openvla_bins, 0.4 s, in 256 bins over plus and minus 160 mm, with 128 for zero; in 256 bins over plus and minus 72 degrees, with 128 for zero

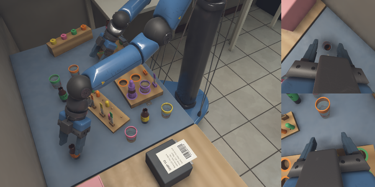R -211 -160 1083, -56 73 39, -49 -67 55, 75. L -236 177 773, -25 87 42, -86 -40 32, 58. Base. Camera 792, 0 -63 -77

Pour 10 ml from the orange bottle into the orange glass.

128 128 128 128 128 128 203 128 145 149 128 128 128 157 128 128 128
